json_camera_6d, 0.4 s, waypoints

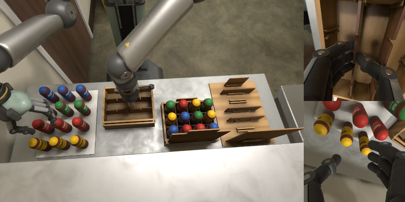R -363 75 568, 18 57 80, 75 -60 26, 48, tips 0 -33 145, 23 32 146, 0 32 146, -23 32 146. L -89 -15 777, -2 23 97, 7 97 -23, 0, tips 0 9 144, 23 -6 146, 0 -6 146, -23 -7 146. Base. Camera 769, 1 -39 -92
{"right": {"position": [-0.363, 0.075, 0.568], "rotation": [-0.631, -0.559, 0.538, 0.754, -0.605, 0.256], "gripper": 0.048, "thumb": [0.000, -0.033, 0.145], "index": [0.023, 0.032, 0.146], "middle": [0.000, 0.032, 0.146], "ring": [-0.023, 0.032, 0.146]}, "left": {"position": [-0.089, -0.015, 0.777], "rotation": [0.997, -0.064, 0.040, 0.071, 0.971, -0.227], "gripper": 0.000, "thumb": [0.000, 0.009, 0.144], "index": [0.023, -0.006, 0.146], "middle": [0.000, -0.006, 0.146], "ring": [-0.023, -0.007, 0.146]}, "base": [0.000, 0.000, 0.000]}

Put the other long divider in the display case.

{"right": {"position": [-0.363, 0.075, 0.568], "rotation": [-0.631, -0.559, 0.537, 0.754, -0.604, 0.257], "gripper": 0.048, "thumb": [0.000, -0.033, 0.145], "index": [0.023, 0.032, 0.147], "middle": [0.000, 0.032, 0.147], "ring": [-0.023, 0.032, 0.147]}, "left": {"position": [-0.089, -0.014, 0.779], "rotation": [0.997, -0.064, 0.041, 0.072, 0.971, -0.228], "gripper": 0.000, "thumb": [0.000, 0.010, 0.144], "index": [0.023, -0.005, 0.146], "middle": [0.000, -0.005, 0.146], "ring": [-0.023, -0.005, 0.146]}, "base": [0.000, 0.000, 0.000]}
